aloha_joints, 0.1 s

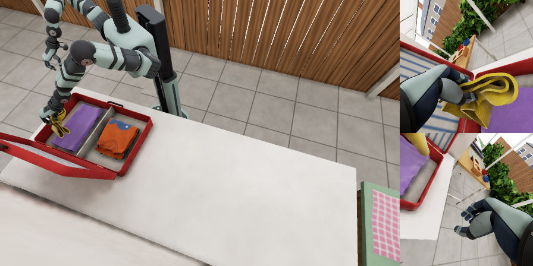R joints 163 67 29 139 61 11 -28, 408 -289 203, 0 1 -100, 100 0 0, 24, tips 13 21 104, 18 58 106, 3 58 105, -11 58 102. L joints 135 -1 25 102 10 15 -12, 583 23 178, 20 -8 -98, -91 35 -22, 8, tips 9 -20 105, 19 -40 105, 1 -41 107, -11 -41 103. Torso joints 721. Base. Camera 396 960 1082, -32 -37 -87, -75 66 0
[2.358, -0.019, 0.440, 1.787, 0.171, 0.263, -0.202, 0.09, 0.009, -0.020, 0.105, 0.019, -0.040, 0.105, 0.001, -0.041, 0.107, -0.011, -0.041, 0.103, 2.839, 1.174, 0.515, 2.433, 1.073, 0.189, -0.481, 0.30, 0.013, 0.021, 0.104, 0.018, 0.058, 0.106, 0.003, 0.058, 0.105, -0.011, 0.058, 0.102, 0.721, 0.000, 0.000, 0.000]

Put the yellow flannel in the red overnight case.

[2.301, -0.008, 0.414, 1.770, 0.135, 0.311, -0.231, 0.00, 0.015, -0.049, 0.096, 0.017, -0.028, 0.099, 0.004, -0.032, 0.102, -0.010, -0.038, 0.103, 2.840, 1.174, 0.515, 2.433, 1.073, 0.189, -0.481, 0.30, 0.013, 0.021, 0.104, 0.018, 0.058, 0.106, 0.004, 0.058, 0.105, -0.010, 0.059, 0.102, 0.721, 0.000, 0.000, 0.000]
